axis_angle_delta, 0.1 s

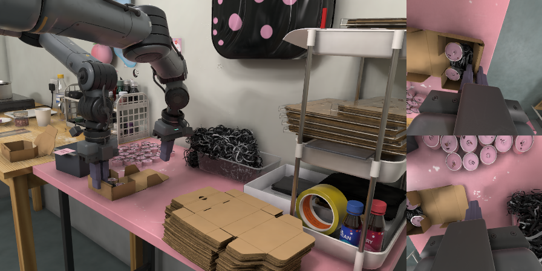R 621 -2 57, 1 25 -97, 100 -3 0, 0. L 393 12 32, 0 -1 -100, -100 3 0, 12. Base. Camera -92 -762 415, 74 62 -27, 65 -76 3

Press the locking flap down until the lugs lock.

right position: -2.0 -1.3 0.6; rotation: 0.99 0.14 -0.01 1.7
left position: 0.0 0.0 -0.3; rotation: 0.04 0.75 0.66 0.1; gripper: 2.7
base: 0.0 0.0 0.0
